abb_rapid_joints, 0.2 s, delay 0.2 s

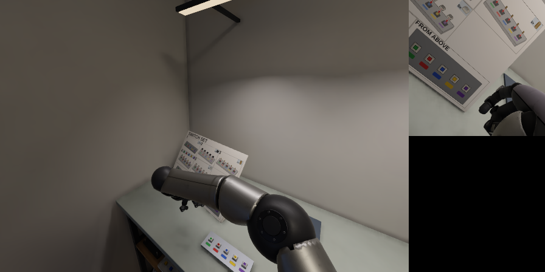R joints 122 -9 58 65 -79 -90 121, 551 76 125, 5 4 -100, 56 -83 0, 28, tips 13 12 90, 13 68 91, 6 36 62, -8 34 55. Torso joints 710. Base. Camera 144 7 562, 93 7 -36, 7 -100 0
MoveAbsJ [121.8,-8.7,58.3,65.4,-79.3,-90.0,120.7], vmax, fine, tool0;
g_MoveTo 27.9;
Set_thumb [12.7,11.5,90.4];
Set_index [13.1,67.7,91.4];
Set_middle [5.6,36.5,62.0];
Set_ring [-8.3,34.0,55.1];
Set_torso [710.0];
Set_base [0.0,0.0,0.0];

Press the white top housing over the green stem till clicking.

Stop;
